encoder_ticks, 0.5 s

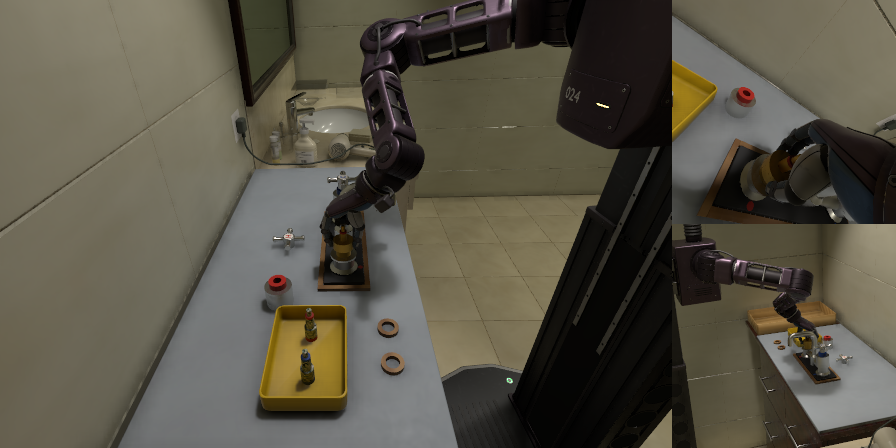R joints 80 29 -121 113 -148 81 -54, 456 -93 911, -1 1 -100, 92 -39 -1, 32, tips 11 17 104, 20 62 105, 5 62 106, -8 34 50, -18 33 45. Torso joints 776. Base. Camera 503 477 1321, -5 -84 -54, -100 8 -3
2957,2383,675,3333,366,2964,1435,32,11,17,104,20,62,105,5,62,106,-8,34,50,-18,33,45,776,0,0,2048

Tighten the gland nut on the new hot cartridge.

3082,2129,518,3076,938,2982,1940,17,15,38,99,19,50,103,5,49,102,-8,35,47,-18,34,44,776,0,0,2048
